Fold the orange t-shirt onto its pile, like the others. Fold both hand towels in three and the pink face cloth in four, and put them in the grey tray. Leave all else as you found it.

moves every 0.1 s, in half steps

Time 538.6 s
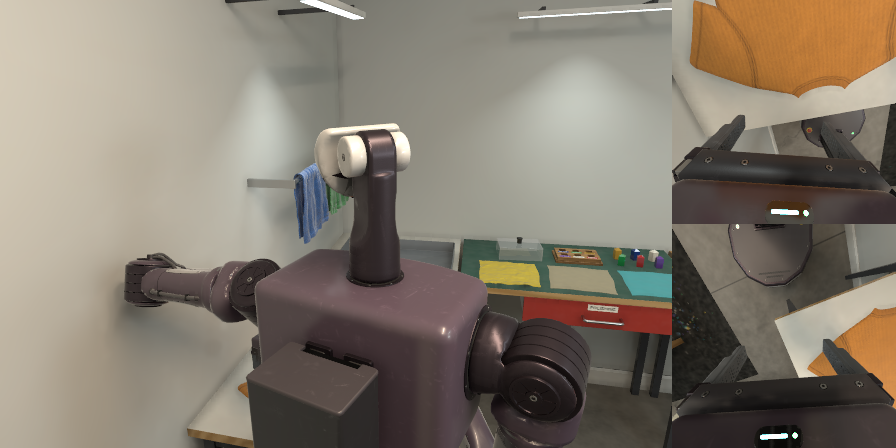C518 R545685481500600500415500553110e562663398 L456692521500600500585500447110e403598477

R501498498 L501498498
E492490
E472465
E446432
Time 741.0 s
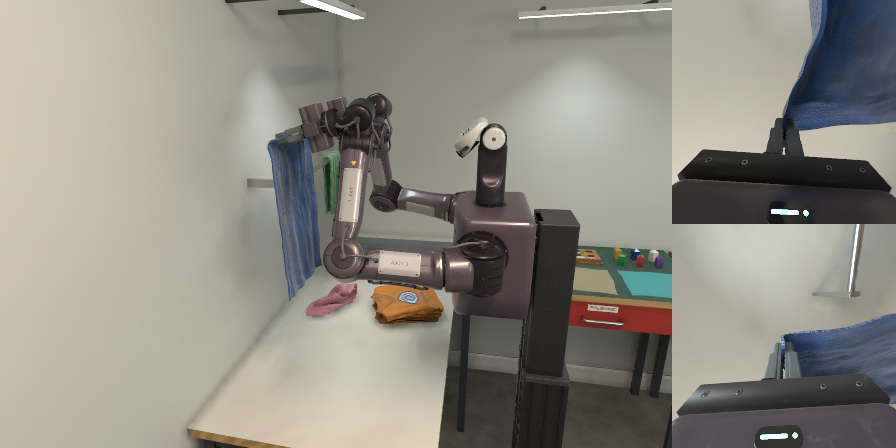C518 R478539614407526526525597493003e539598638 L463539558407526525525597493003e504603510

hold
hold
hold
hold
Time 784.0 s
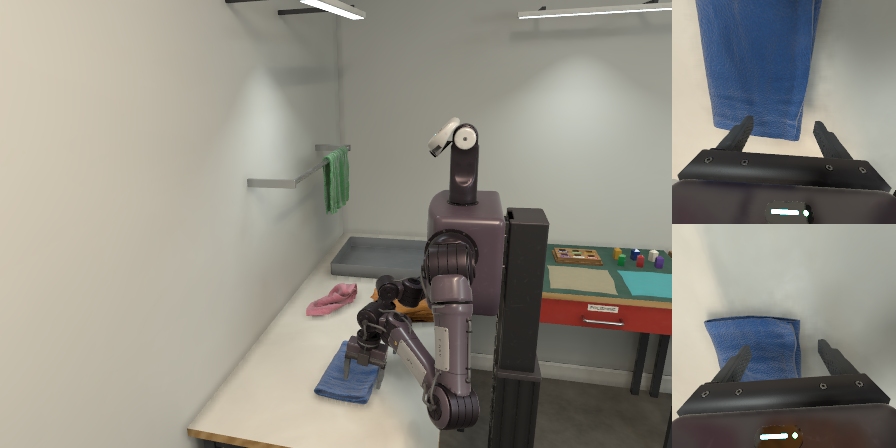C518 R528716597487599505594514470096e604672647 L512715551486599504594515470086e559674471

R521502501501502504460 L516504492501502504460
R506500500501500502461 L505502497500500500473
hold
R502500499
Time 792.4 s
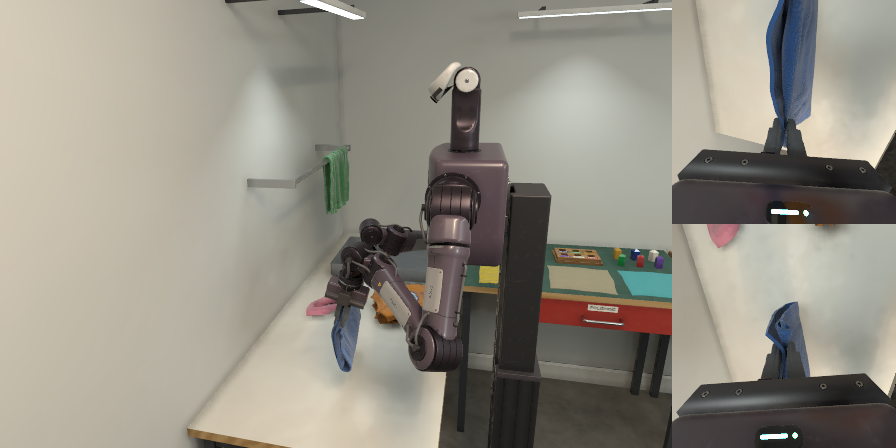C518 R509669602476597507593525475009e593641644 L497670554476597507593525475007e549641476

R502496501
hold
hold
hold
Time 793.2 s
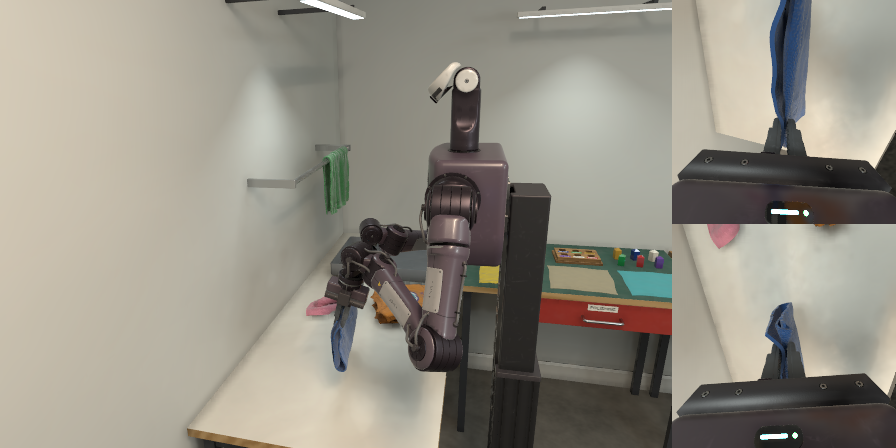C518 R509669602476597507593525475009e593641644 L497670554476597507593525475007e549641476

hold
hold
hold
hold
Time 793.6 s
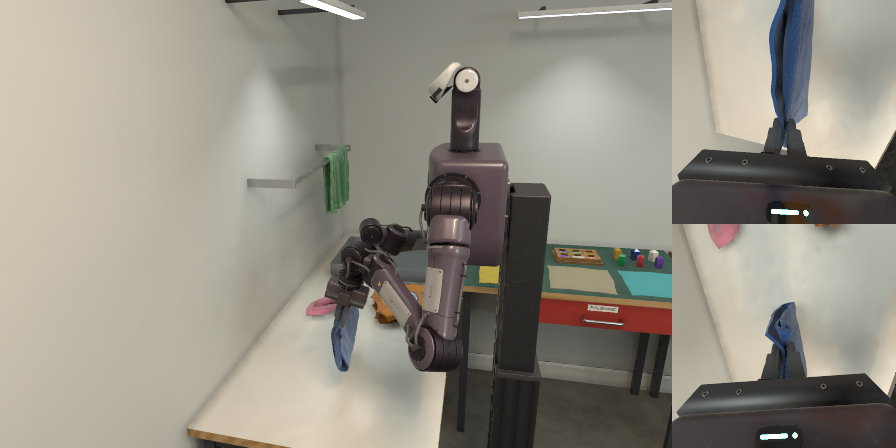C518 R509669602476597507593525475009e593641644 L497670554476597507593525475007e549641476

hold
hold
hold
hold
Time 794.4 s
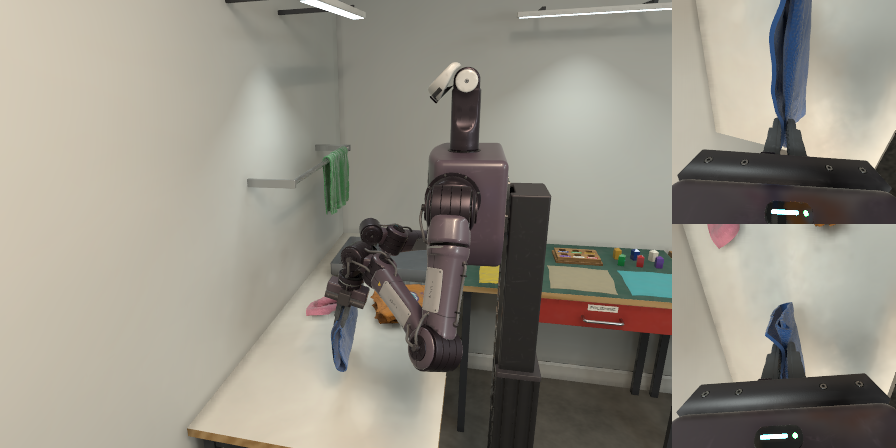C518 R509669602476597507593525475009e593641644 L497670554476597507593525475007e549641476

hold
hold
hold
hold
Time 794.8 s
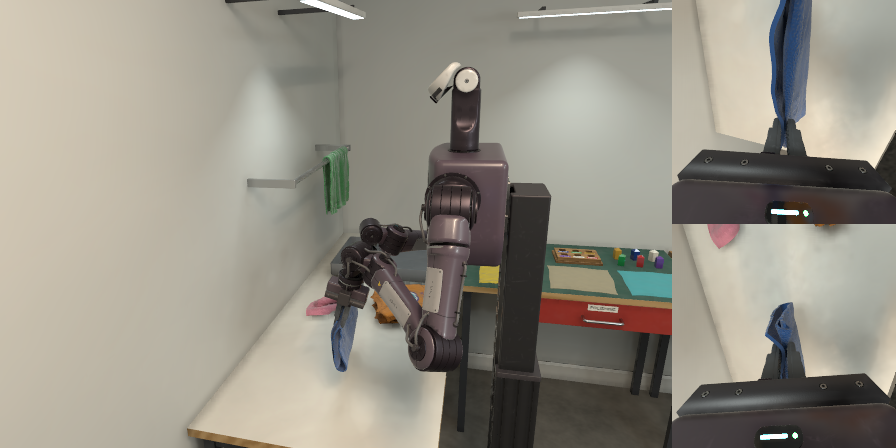C518 R509669602476597507593525475009e593641644 L497670554476597507593525475007e549641476

hold
hold
hold
hold
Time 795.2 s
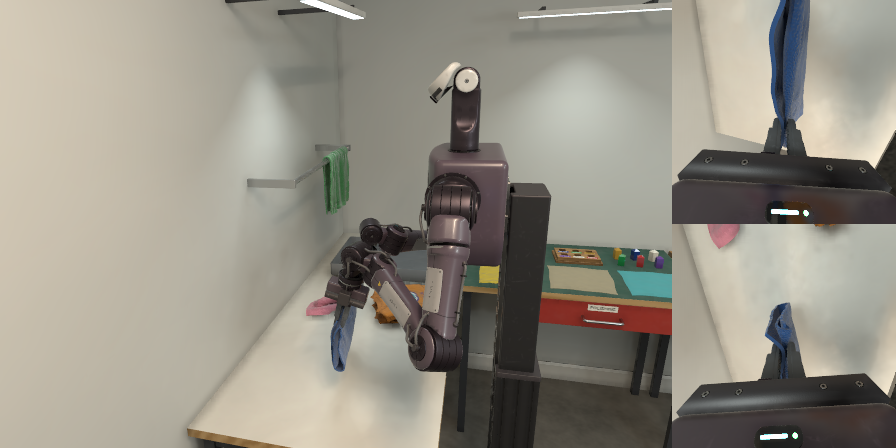C518 R509669602476597507593525475009e593641644 L497670554476597507593525475007e549641476

hold
hold
hold
hold
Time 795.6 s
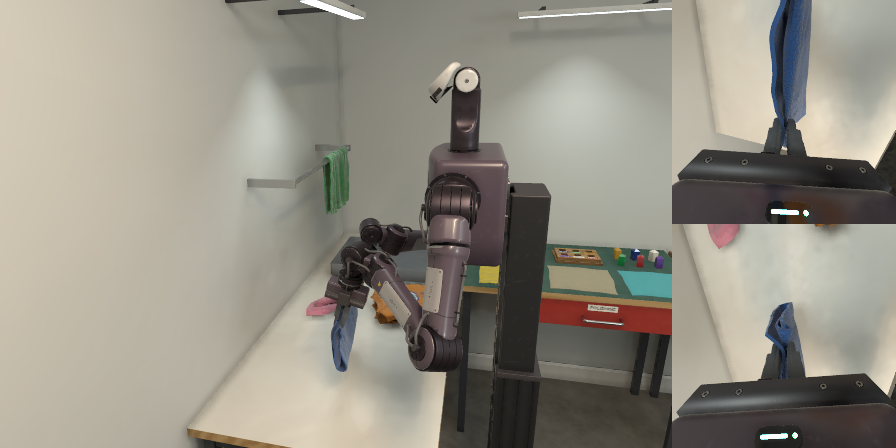C518 R509669602476597507593525475009e593641644 L497670554476597507593525475007e549641476

hold
hold
hold
B500499499
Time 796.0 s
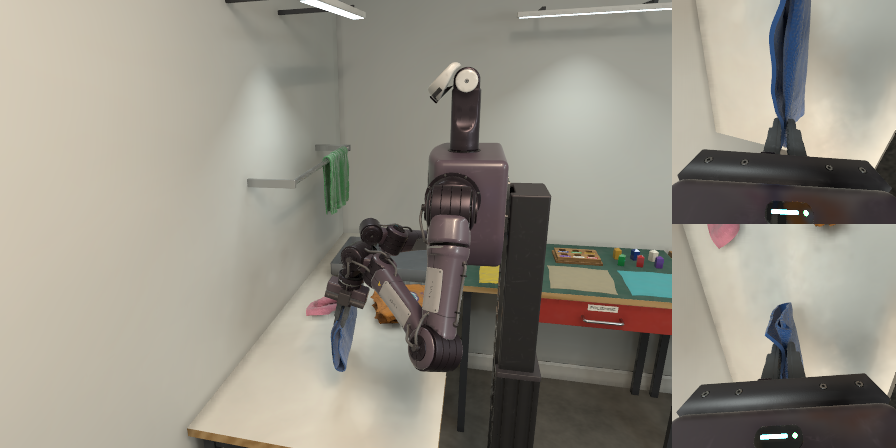C518 R509669602476597507593525475009e593641644 L497670554476597507593525475007e549641476

B500493494
L502498499 B500482485
B501470476
B501460467
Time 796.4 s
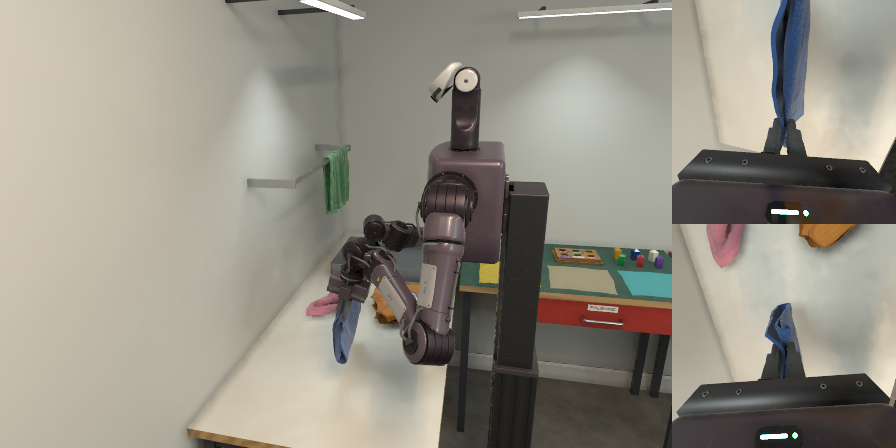C518 R514669615476597509592525470009e599641651 L499670567476597508592525470007e547641485

B500452460
B499446455
R504498499501500502500 B499444453
B499444453
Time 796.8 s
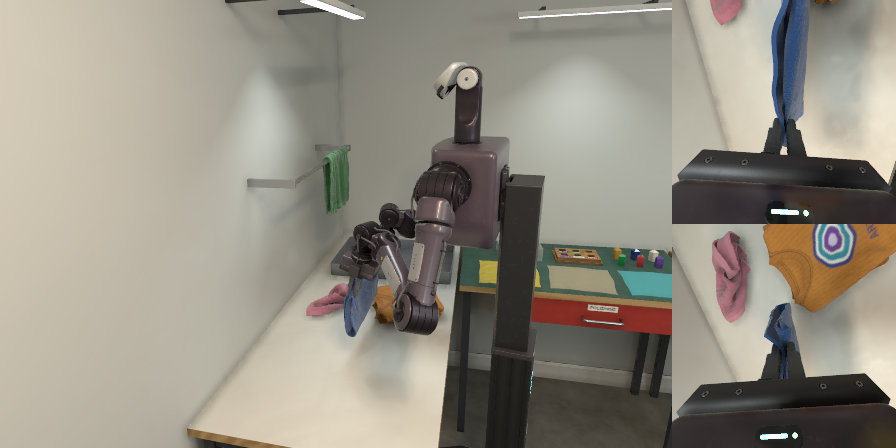C518 R531669649477597512587526458009e618641672 L509669605477597511587525457007e545641514

B500446455
B500450459
B500457464
B500466471
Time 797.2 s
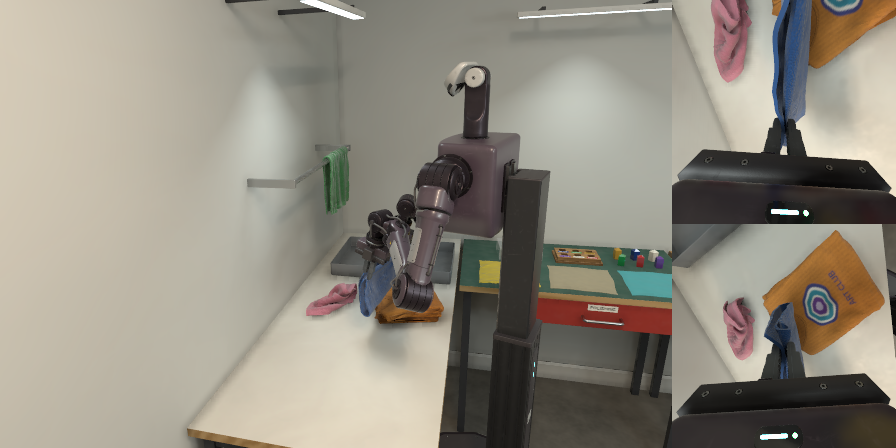C518 R549669677478597514581526447009e639641689 L522669636479597513581525447007e547641542

B500477480
B500489490
B501494495
B505489490
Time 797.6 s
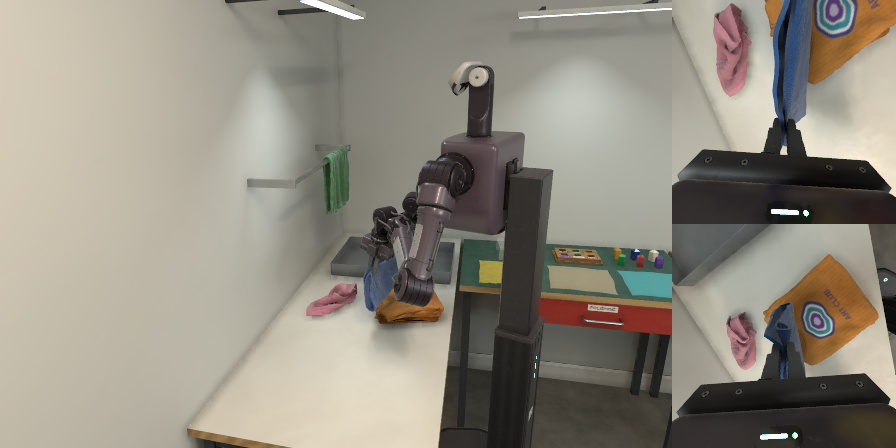C518 R554669682479597516579526445009e646641694 L525669642479597515579526445007e548641550

B510477479
L506498513498500501500 B515464468
B518454460
B520448455
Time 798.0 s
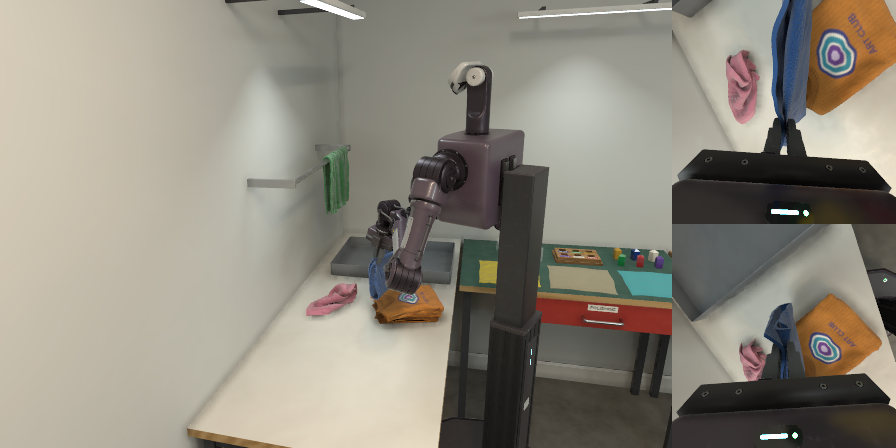C518 R566669707481597517573526437008e658641705 L534669670481597517573526437007e546641573

B521444452
B521444451
B520447452
B518452456
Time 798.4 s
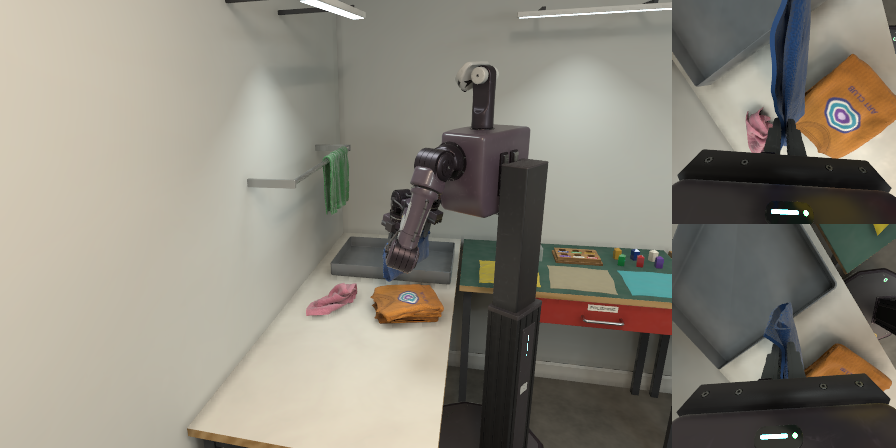C518 R588669738483597520563526427008e679641724 L551669706483597519563525426007e548641608

B516459463
B513468471
B508478480
B503490491
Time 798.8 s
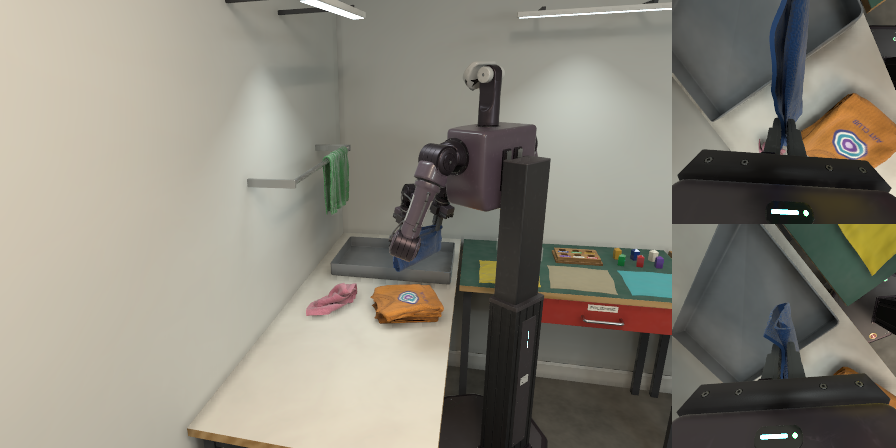C518 R602669754485597521557526422008e693641733 L562669724485597520557525422007e553641630

hold
hold
hold
hold
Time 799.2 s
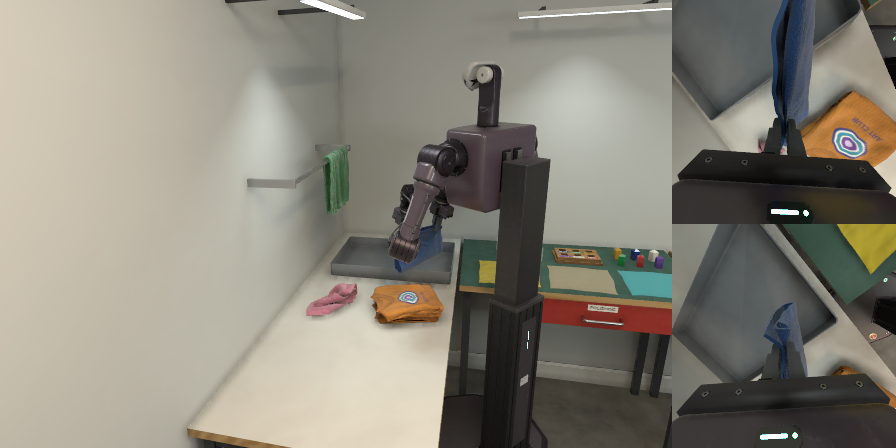C518 R601669752485597522557526422008e693641733 L561669723485597521557526422007e553641630

hold
hold
hold
hold
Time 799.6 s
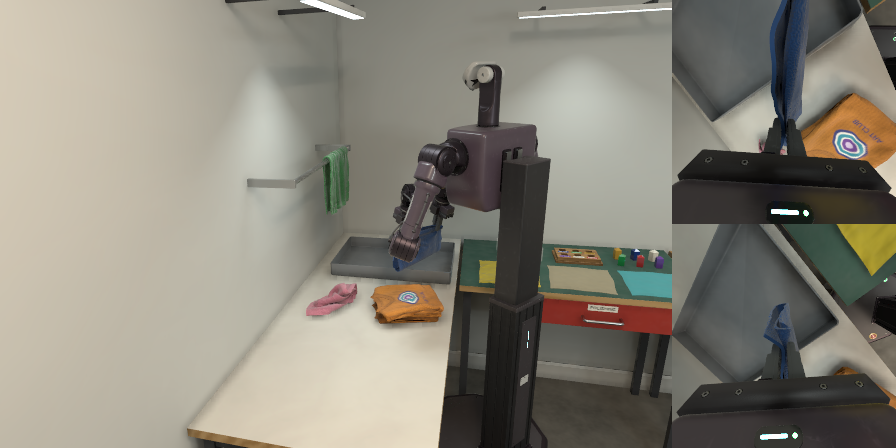C518 R602669753485597521557526422008e694641733 L562669724485597520557525422007e553641631

hold
hold
hold
hold
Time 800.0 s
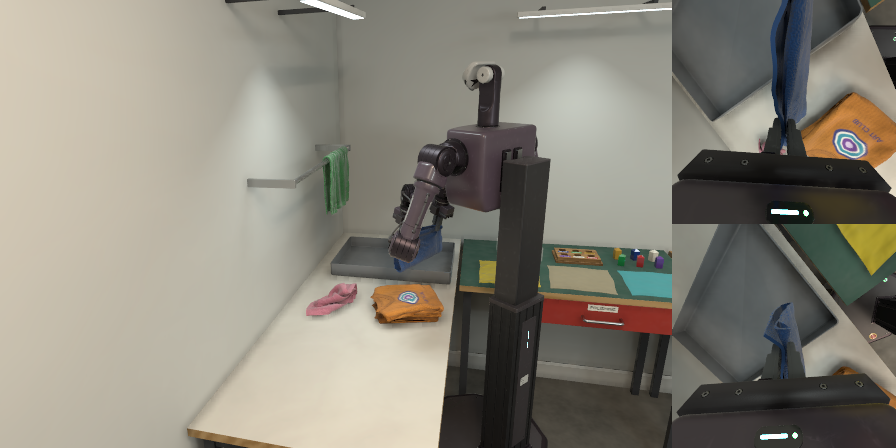C518 R602669753485597521557526422008e694641733 L562669724485597521557525422007e553641631

hold
hold
hold
hold
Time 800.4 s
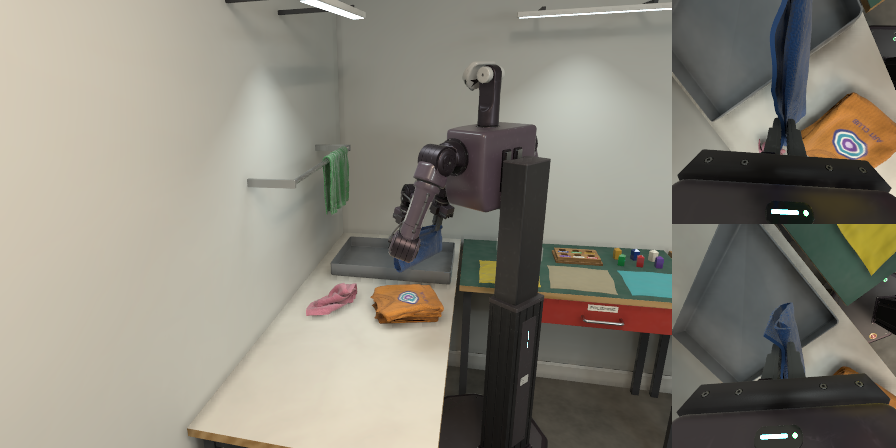C518 R602669753485597521557526422008e694641733 L562669724485597521557525422007e553641631

hold
hold
hold
hold
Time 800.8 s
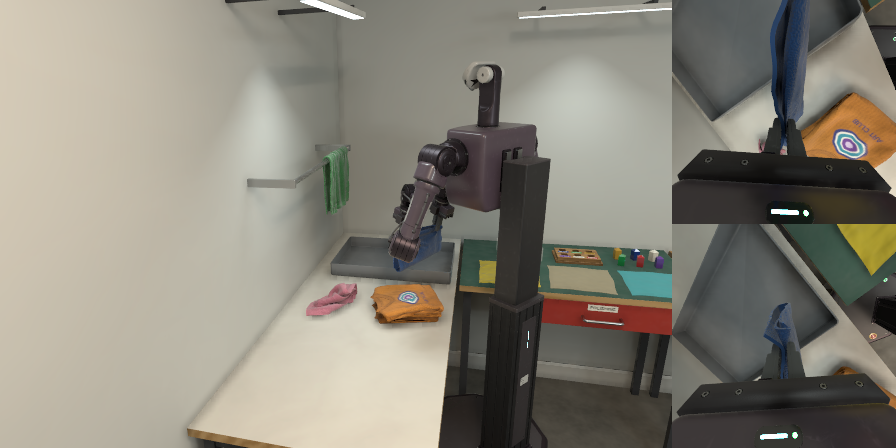C518 R602669753485597521557526422008e694641733 L562669724485597521557525422007e553641631

hold
R495498511500498500500 L498498506500498500500
R485498524500494500500 L494498515500494500500
R476500540500490500500 L490500525500488500500
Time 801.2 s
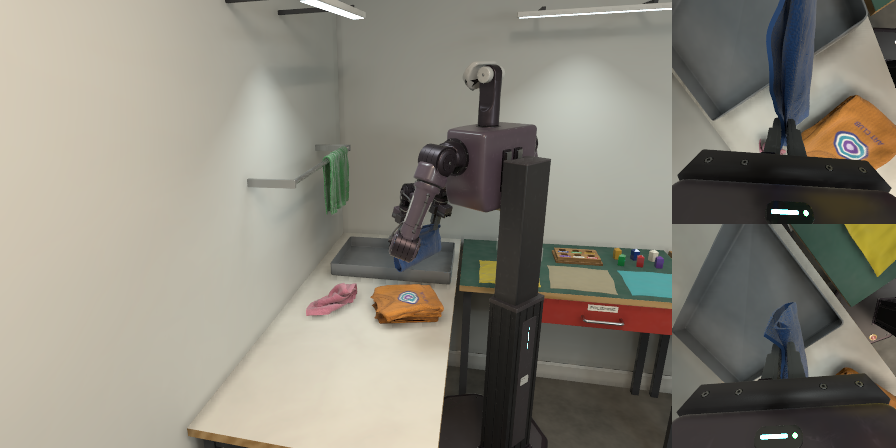C518 R600669757485597520559525424008e691642731 L561669726484597520560525424007e553642633

R468500551502486501500 L485500531500486500500
R466500554502484501500 L484498533500486500500
R466498554502484501500 L484498533500484500500
R464498553500484500500 L485498534502484501500
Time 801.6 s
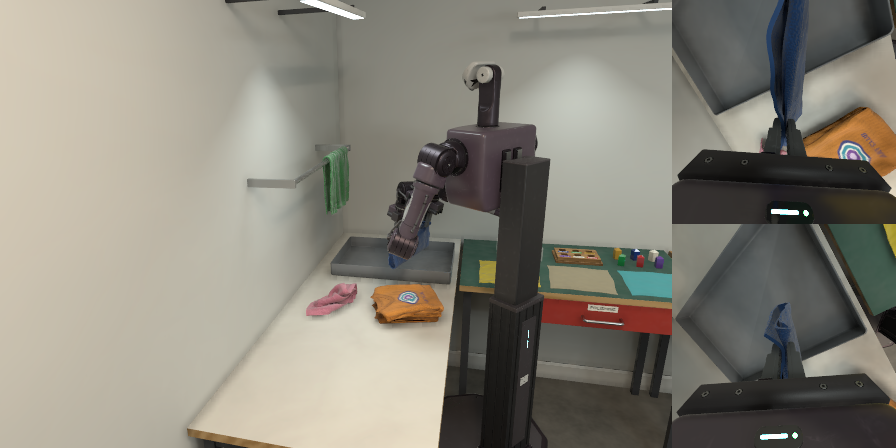C518 R592669769482597518568526431008e679646726 L557669734482597518568525431007e553642641

R463498552500484500500 L484498533502484501500
R464498550502484501500 L483498534500484500500
R464498550502484501500 L483498534500484500500
R463498552502484501500 L481498533500484500500
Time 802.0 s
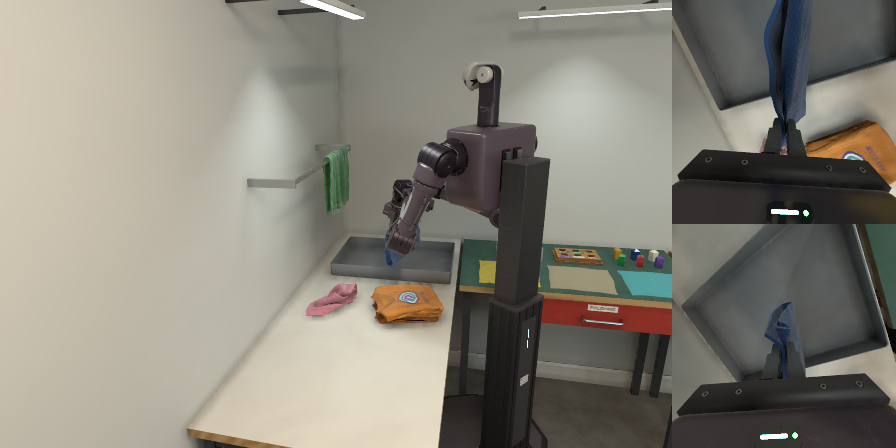C518 R583670781480597515576525440008e665646724 L553669742480597516576525440007e553642650

R461498551502484501500 L481498533500484500500
R458498548502484501500 L480498535502484501500
R459498547502486501500 L480498535502486501500
R459498547502488501500 L478500534502488501500
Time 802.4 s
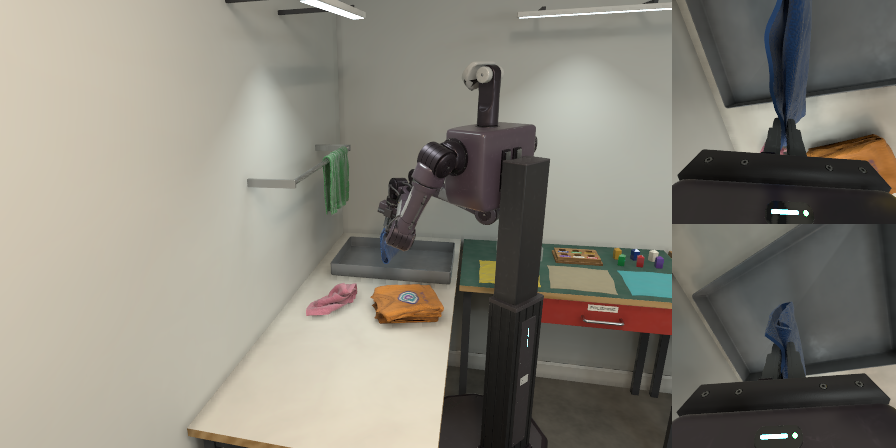C518 R573670793478597513582526449008e651643727 L548669751478597514582526449007e553641658

R457498546502488501500 L478500534502488501500
R457498546502488501500 L477500535502488501500
R456500547502488501500 L477500535500488500500
R454500546502488501500 L478500534500488500500
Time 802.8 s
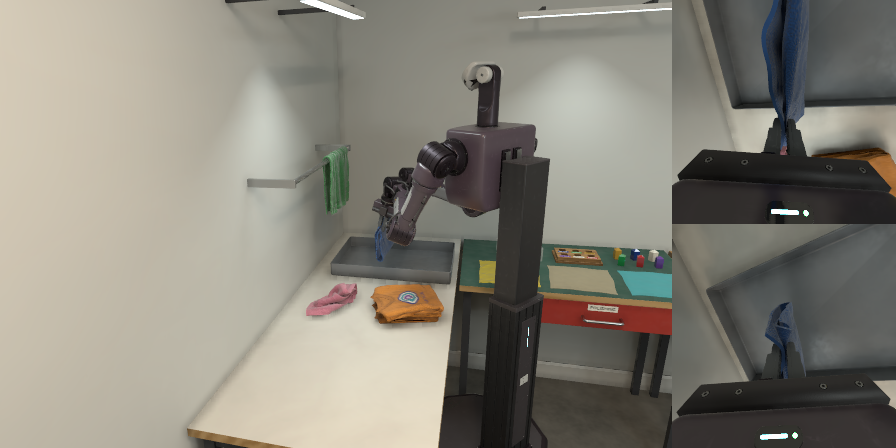C518 R563670803476596511586526457008e640637733 L542670759477597512586526457007e555640666

R456500544502488501500 L477502535500488503500
R456502544502486501500 L475504534500486503500
R455504542502484501500 L474504533502484501500
R454508536503484502500 L472508529502484501500
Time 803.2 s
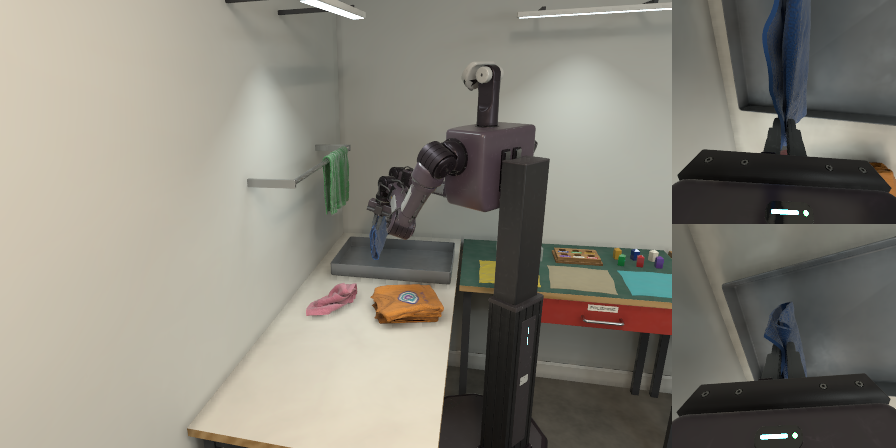C518 R552672813475596509590527467008e630627741 L536672767475596509590527466007e556637675

R455514532503486502500e456436540 L471516523502486501500
R460528525503490502500 L472530519500490503500
R466538517502494501500 L475540514502492504500
R481540509500496503500 L485540507
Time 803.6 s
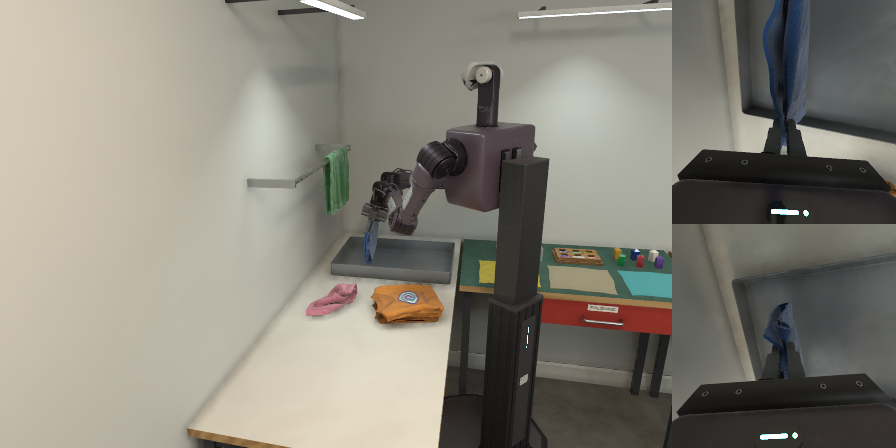C518 R543679819473596508592528473008e622613750 L530679771472596508592529473007e559635680

R496530502 L496532502502498501500
R507516497 L501516498
hold
hold
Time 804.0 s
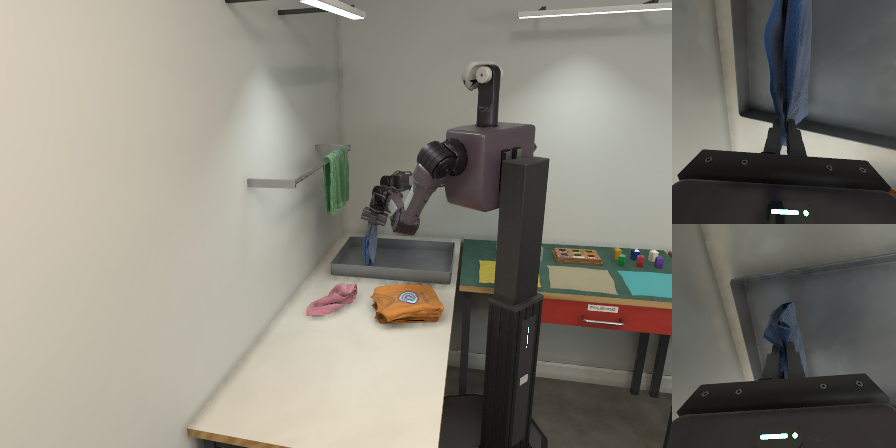C518 R543683819472596508592529474008e621610752 L530683772472596508592529474007e561636680

hold
R505498496500498500500 L500498497500498500500
hold
R506496495
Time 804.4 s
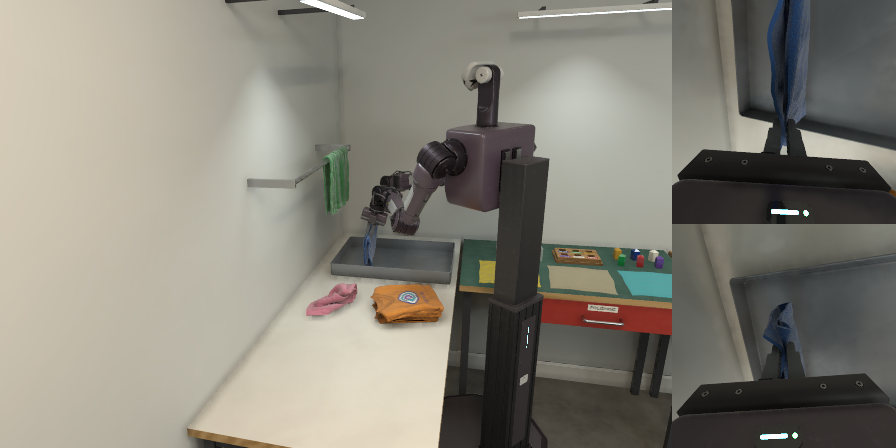C518 R542683820472596507592529474008e621609753 L530683772472596508592529474007e561636680

hold
hold
hold
hold
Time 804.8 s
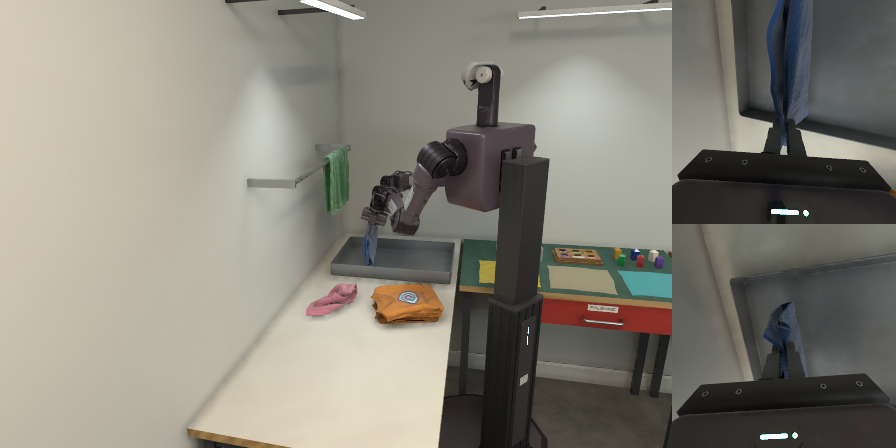C518 R543683819472596507592529474008e621609752 L530683772472596508592529474007e561636680

hold
hold
hold
hold
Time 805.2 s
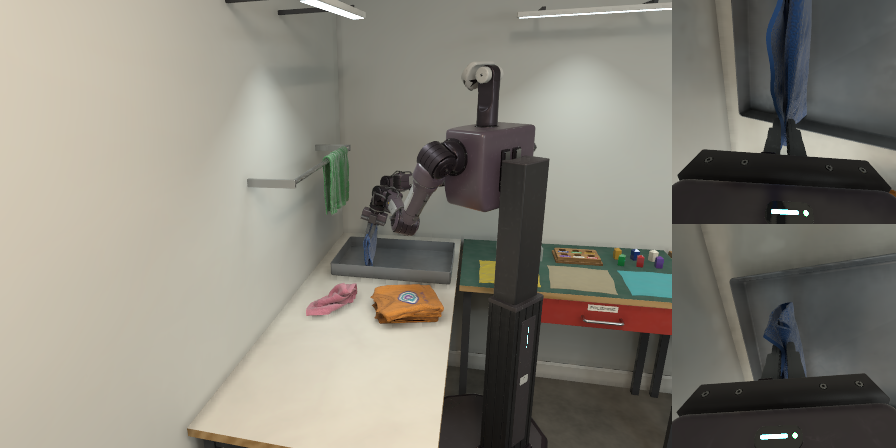C518 R542683819472596507592529474008e621609752 L530683772472596508592529474007e561636680

hold
hold
hold
hold
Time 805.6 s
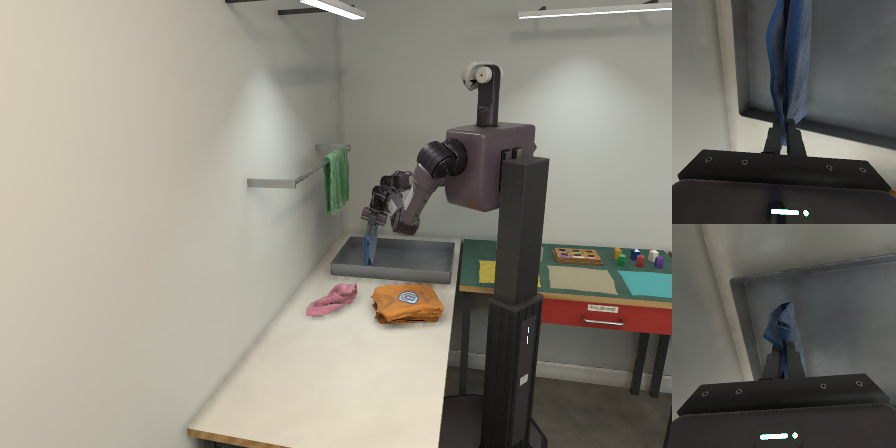C518 R542683819472596507592529474008e621609752 L530683772472596508592529474007e561636680

hold
hold
hold
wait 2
L501498498e494500498
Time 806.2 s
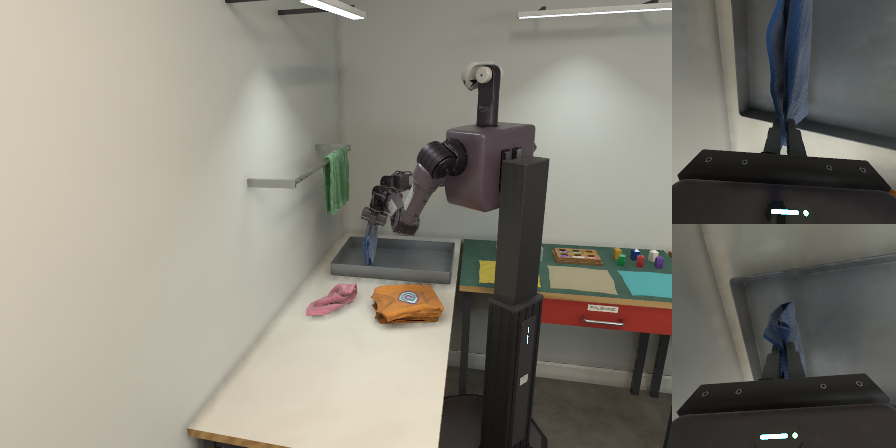C518 R543683819472596507592529474008e621609752 L530683772472596508592529474007e560636680

Le494500495
R510504493503498500500 L504506495
R517512493 L511514495500498500500
R527520490 L522522494
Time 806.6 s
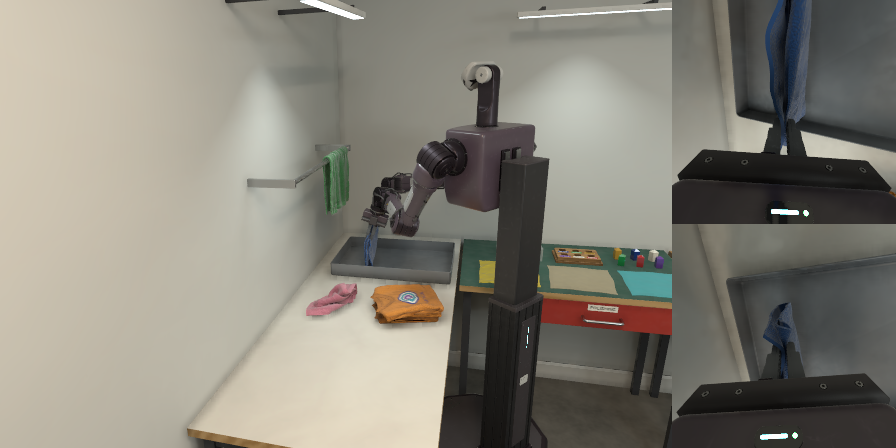C518 R544685819472596508592529475008e622612751 L531684771472596507592529474007e560636679

R533524489 L527526493
R535528489500498503500 L529528491500498503500
R535526489 L531528491
R535526489500500503500 L533526489502500504500
